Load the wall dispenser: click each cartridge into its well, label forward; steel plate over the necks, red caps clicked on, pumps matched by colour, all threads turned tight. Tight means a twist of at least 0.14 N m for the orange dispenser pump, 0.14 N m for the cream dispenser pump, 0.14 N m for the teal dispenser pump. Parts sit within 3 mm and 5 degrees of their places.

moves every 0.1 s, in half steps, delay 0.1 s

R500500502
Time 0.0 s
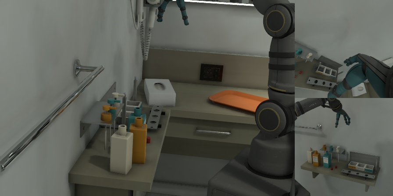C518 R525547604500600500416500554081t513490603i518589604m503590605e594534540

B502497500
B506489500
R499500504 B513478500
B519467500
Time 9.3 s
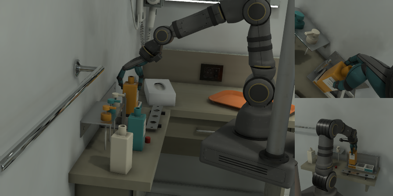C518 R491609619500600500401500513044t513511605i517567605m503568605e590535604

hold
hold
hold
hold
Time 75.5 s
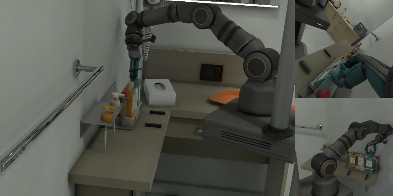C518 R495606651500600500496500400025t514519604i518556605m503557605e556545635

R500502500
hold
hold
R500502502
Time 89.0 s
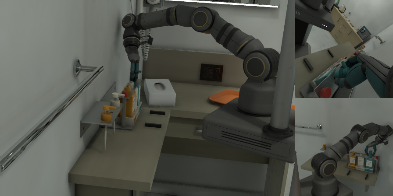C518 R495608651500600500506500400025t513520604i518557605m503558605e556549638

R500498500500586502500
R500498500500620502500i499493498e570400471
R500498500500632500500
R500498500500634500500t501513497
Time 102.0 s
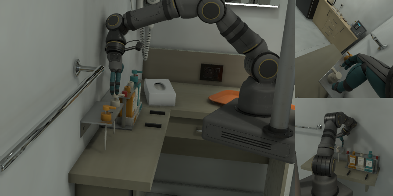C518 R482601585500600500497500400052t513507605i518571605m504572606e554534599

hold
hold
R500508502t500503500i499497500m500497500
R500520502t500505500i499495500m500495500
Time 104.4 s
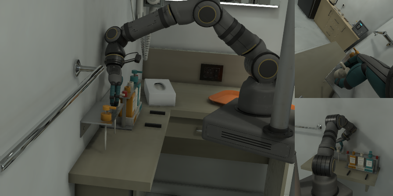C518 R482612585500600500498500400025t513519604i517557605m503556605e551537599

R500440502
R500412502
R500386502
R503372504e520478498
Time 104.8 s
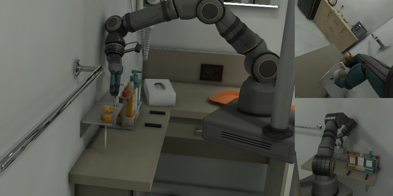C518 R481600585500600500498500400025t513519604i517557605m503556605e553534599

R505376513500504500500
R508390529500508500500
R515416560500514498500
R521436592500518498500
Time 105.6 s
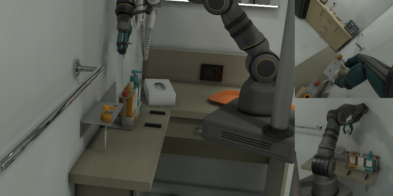C518 R487573608500600500482500402025t513519604i517557605m503556605e561528606

R529520627500520500500e499506535
R525522611500516500500
R517518580500510500500
R511514555500506500500
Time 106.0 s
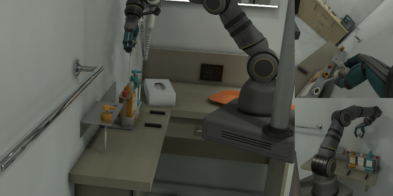C518 R491576630500600499471499404025t513519604i517557605m503556605e561528613

R506508527
R502502512502502500500
hold
hold
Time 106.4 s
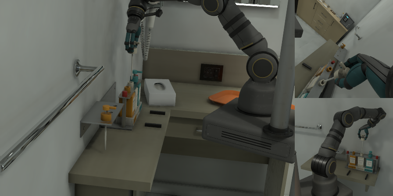C518 R492578635500600500469500405025t513519604i517557605m503556605e561529616

hold
hold
R500510500
R500522500
R500538500498494500500
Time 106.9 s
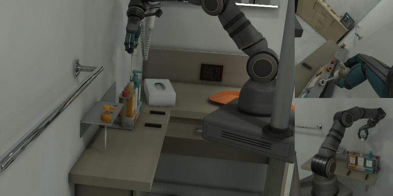C518 R492579635500600500469500405025t513519604i517557605m503556605e561529615

R500550500498486500500
R500566500500474500500
R500576502500468500500
R500582502500464500500
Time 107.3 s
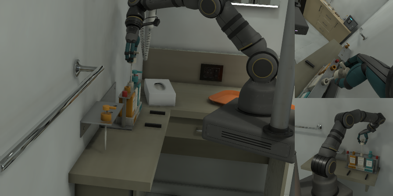C518 R492588635500600500479500402025t513519604i517557605m503556605e558532616

R500580502500464500500
R502566502500470500500
R502546500500478500500
R502526502500488502500
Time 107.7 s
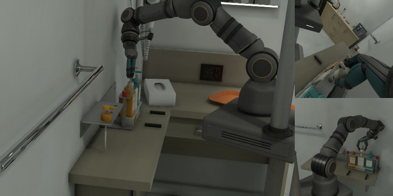C518 R492602635500600499499499400025t513519604i517557605m503556605e553538619

hold
hold
R500498500500500500500
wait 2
R500500502
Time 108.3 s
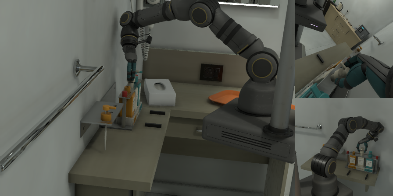C518 R492604635500600500503500400025t513519604i517557605m503556605e552540619

R500502502
R500506502
R500508500
R502510500
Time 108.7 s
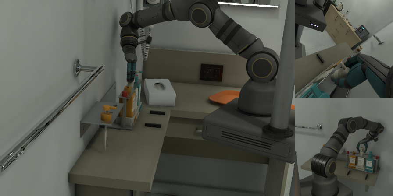C518 R492605635500600500503500400025t513519604i517557605m503556605e552540619

R502510502
hold
hold
R500500500
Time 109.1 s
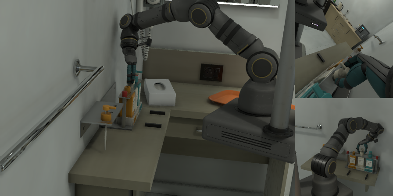C518 R492606635500600500503500400025t513519604i517557605m503556605e551540619

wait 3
R500502502
R500504502500508500500e498500492
R500504502500544500500
R500500500500588500500t500516496i500490498m500494498
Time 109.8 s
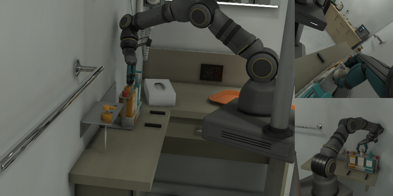C518 R492607635500600500502500400025t513519604i517557605m503556605e551541619

R500498500500620500500
R500500500500630500500
R498500500500632500500e571430448
R498500502500632500500
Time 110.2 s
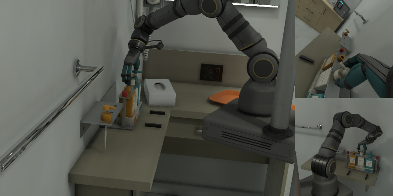C518 R492607635500600500443500418025t512519604i518556605m503556605e560529613

R498500502500632500500
R500500502500630500500
R501500504500622500500
R501502504502612500500e515494427
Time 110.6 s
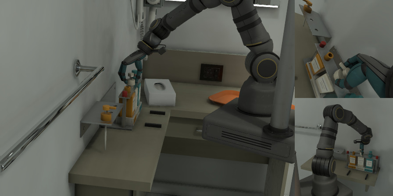C518 R492607635500600500401500485025t511519604i518556605m503556605e572520604

R501504504502604500500
R501504504502602500500
R501500504502604500500t503516496i499490497
R498498502504614499500e435634315
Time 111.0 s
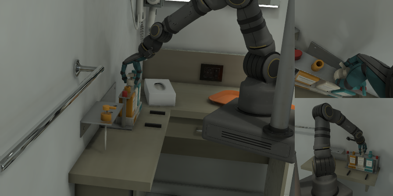C518 R492608635500600498414501551025t511519604i518557605m503556605e572521589

R498496502504624499500
R498498500504630499500
R500498502504626497500
R502500502504592497500
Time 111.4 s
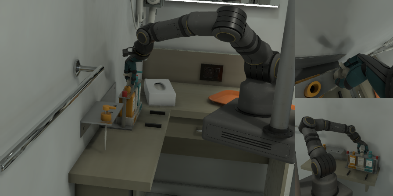C518 R492607635499600499470501595025t512519604i517557605m503556606e561545562

hold
R502500502502516498500
hold
hold
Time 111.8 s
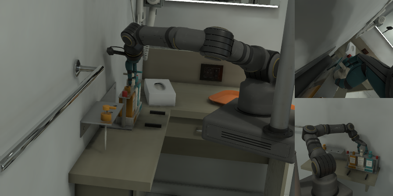C518 R492608635499600500510500600025t512519604i517557605m503556606e554556561

R500498500500492500500t502513497i500492498m501495498
R498498500500480500500t501505499i500497499m500498499
R496498499498460500500t500499500i500501500m500501500
R492498500498436500500i500501500m500501500e530454496
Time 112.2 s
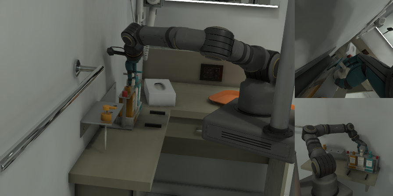C518 R492608635500600501506499600026t513519604i518557605m503556606e555556561

R492500502498408500500t499498500i500501500m500502500e546416513
R492500502500384500500t500498500i500502500m500502500
R498504502500372500500t500495500i500505500m500505500
R501504504500372500500t500490500i500511500m500512499
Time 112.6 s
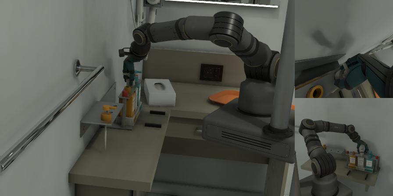C518 R490608635500600499456501590030t512517604i518559605m503559606e562542563

R500500502500380502500t500489500i500510500
R498490500501390504500t500494500
R498486500501396504500t500499500
R498488502500388502500e497500584
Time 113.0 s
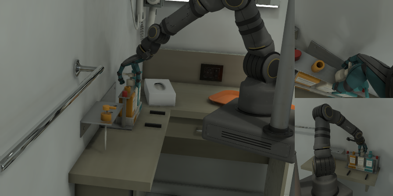C518 R490609635501600499407501537051t512506604i518570605m503570605e572520594

R498494502498374502500m501500500e466520562
R498498502496366503500
R503500504496362501500
R507500503498364498500
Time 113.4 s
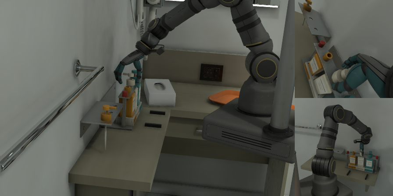C518 R490607635500600501406500465051t512508604i518570605m503571605e569522607

R511502504498364498500
R513502503498364498500
R515502503498374498500
R511502502498416498500e457556519
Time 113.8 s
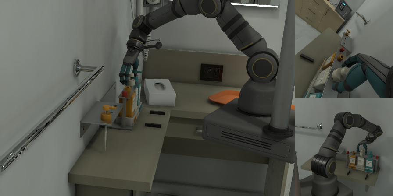C518 R491607635500600501464500407050t512508604i518570605m504571605e557533617

hold
hold
hold
R500498502500500500500t500501500i500499500
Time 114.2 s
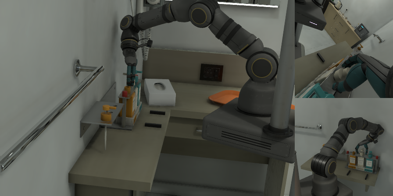C518 R492608635500600500500500400050t512508604i518570605m504571605e552540620

Rt500505500i500495500m500495500
hold
Rt500505500i500495500m500495500
Rt500504500i500495500m500495500
Rt500504500i500495500m500495500
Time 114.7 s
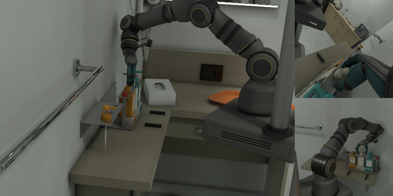C518 R492607635500600500501500400041t512512604i518566605m504566605e551540620

Rt500504500i500495500m500496500
Rt500504500i500495500m500496500
Rt500504500i500495500m500496500
Rt500504500i500495500m500496500
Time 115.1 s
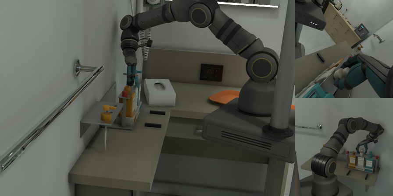C518 R492607635500600500501500400031t512516604i518560605m504561605e551540620

Rt500499500i500499500m500496500
Rt500499500m500496500
Rt501505499i500496499m499500500
Rt501512498i500491498m500498499
Rt501513498i500491498m500497499
R500500502500528500500
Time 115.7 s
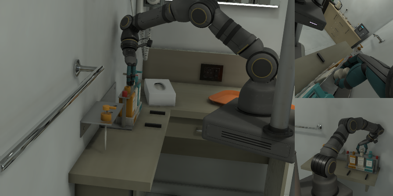C518 R492607635500600500501500400026t513518604i518557606m503558605e551540620

R500500500500572500500t501512498i499490498m500496499
R500500500500610500500t501512497
R500500500500626500500i499490497
R500500500500630500500t502514497i499490497
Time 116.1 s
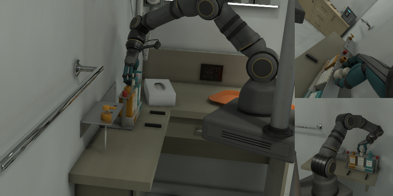C518 R492608635500600500457500410026t512519604i518557606m503557605e557533617

R500500500500630500500t502516496i499489496m500495498e572438444
R500500500500632500500t503517496i499489497
R498500502502632500500
R501500504502624500500
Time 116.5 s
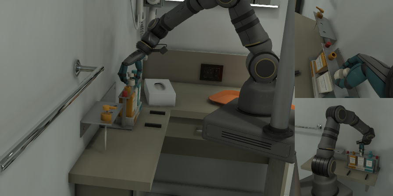C518 R492608634500600499405500469025t511519604i518556605m503557605e569522608

R501502504502610500500
R500502502500600500500
R498504502502596500500e473528379
R498502502502598500500
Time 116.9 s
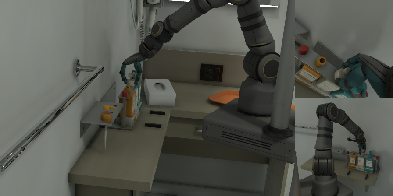C518 R492608635500600498407501537025t512520604i518557606m503557605e575519598

R498500502504602499500
R498498502504612499500
R498498502504622499500
R498498502504628499500
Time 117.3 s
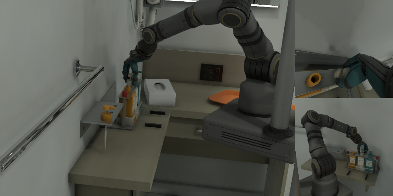C518 R492608635499600498448501586025t513519604i518557606m503557605e567532571

R498500502504618497500t501514497
R500500502504578497500t502515496i499488496e451580498
R500500502502538498500
Rt503512497i500490497m501495499
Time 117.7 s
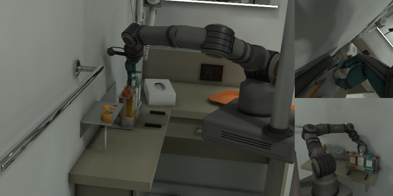C518 R491608635500600500508500600025t511519604i517556605m503558605e555554561

Rt503511498i500491498m501496499
Rt502512498
R500500500500496500500t501508498i499493498m500497499
R500500500500490500500t500502500i500498500m500499500
R502500500500478500500t500499500i500501500m500501500
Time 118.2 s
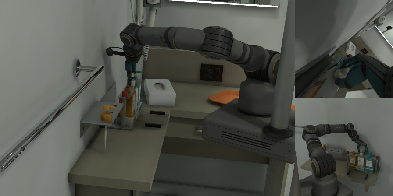C518 R491608635500600500510500600026t512519604i518557606m504558605e554556562

R504498499500456500500t500499500i500501500
R506500499498430500500t500498500i500501500m500502500
R508500498498400500500t500497500i500502500m500503500
R510500500500382500500t500494500i500507500m500507500
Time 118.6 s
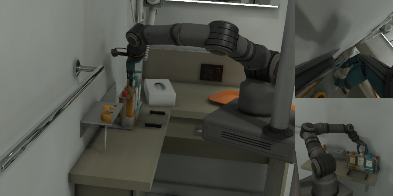C518 R492608635500600500486500599030t512518605i518560606m504560605e559550560

R510502500500378500500t501491500i500513499m500512499
R508504500500382500500i499512499m500509500
R504500499500392502500i500506499m500505500e560406678
R500492500500402502500i499500500
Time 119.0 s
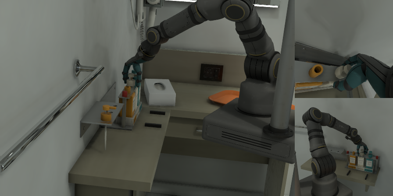C518 R494609634501600499424502565048t512510605i518571605m504570605e571525580

R498488502500410502500i500498500
R498490502500402502500
R498492502498384502500
R498496502496370503500e447530552
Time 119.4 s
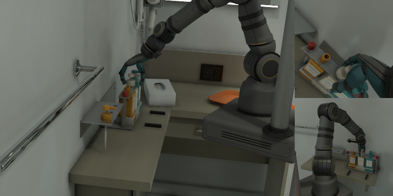C518 R494608634501600501401501512051t513508605i517571605m504571605e576518602

R501498504496362501500
R501500504496362501500
R499502506498362498500
R497502507498362498500
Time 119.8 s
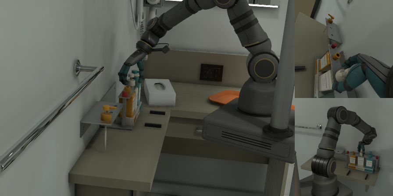C518 R493608634500600501424500435051t513508605i518571605m504571605e566524611

R495502507498362498500
R495502505498392498500
R499500504498440500500
R500498502
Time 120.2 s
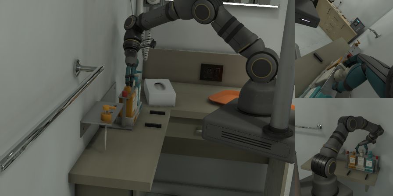C518 R492608635500600500495500400051t513508605i518571605m504571605e553539620

R502498502500496500500
hold
hold
Ri500499500m500499500
